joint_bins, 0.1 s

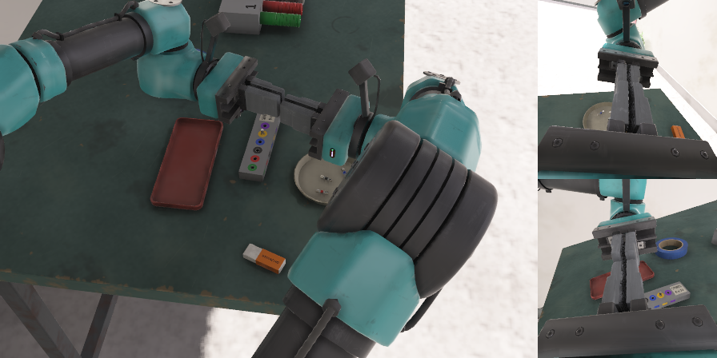R joints 20 47 75 73 82 54, 700 -285 155, 30 96 1, 96 -30 -1, 4. L joints -21 76 39 75 79 73, 708 -259 163, -29 -96 2, -96 29 0, 4. Camera 68 -380 804, 61 13 -78, 17 -99 -3

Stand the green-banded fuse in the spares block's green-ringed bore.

128 128 128 128 128 128 43 128 128 128 128 128 128 0
